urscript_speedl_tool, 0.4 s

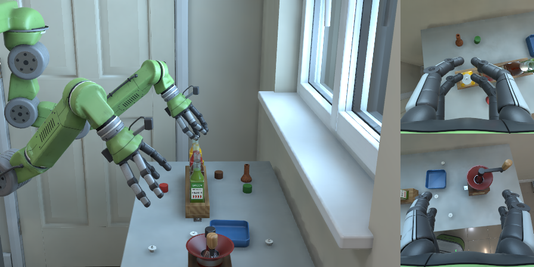R -98 479 1054, 61 79 -4, -6 0 -100, 126, tips 18 -74 147, 18 74 147, -18 74 147, -18 -74 147. L 2 538 1594, 61 79 -11, -19 0 -98, 12, tips 18 14 147, 18 -14 147, -18 -15 147, -18 15 146. Base. Camera 719, 0 32 95, 100 -1 0

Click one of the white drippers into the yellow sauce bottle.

speedl(in_tool([0.000, 0.000, 0.000, 0.00, 0.00, 0.00]), a=5) # right
rq_move(0) # right
set_thumb([0.000, 0.000, 0.000]) # right
set_index([0.000, 0.000, 0.000]) # right
set_middle([0.000, 0.000, 0.000]) # right
set_ring([0.000, 0.000, 0.000]) # right
speedl(in_tool([0.000, 0.000, 0.000, 0.00, 0.00, 0.00]), a=5) # left
rq_move(255) # left
set_thumb([0.000, -0.016, -0.003]) # left
set_index([0.000, 0.014, -0.003]) # left
set_middle([0.000, -0.033, 0.009]) # left
set_ring([0.000, 0.034, 0.011]) # left
set_base([0.000, 0.000, 0.000])
